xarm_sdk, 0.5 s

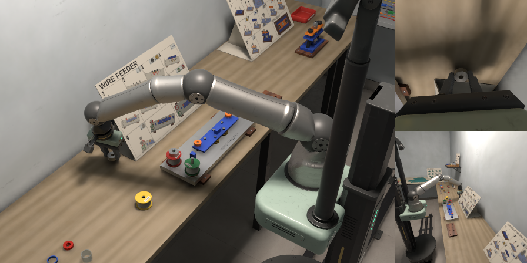R 663 249 32, 7 -23 -97, 96 26 0, 32. Base. Camera -342 1155 1201, 45 -63 -63, -82 -58 0
arm.set_servo_cartesian([662.5, 249.3, 31.7, 179.8, 13.7, 105.3])
arm.set_gripper_position(250)
base.move(0.0, 0.0, 0.0)

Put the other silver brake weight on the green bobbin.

arm.set_servo_cartesian([566.0, 233.2, 93.0, 179.9, 13.8, 105.3])
arm.set_gripper_position(3)
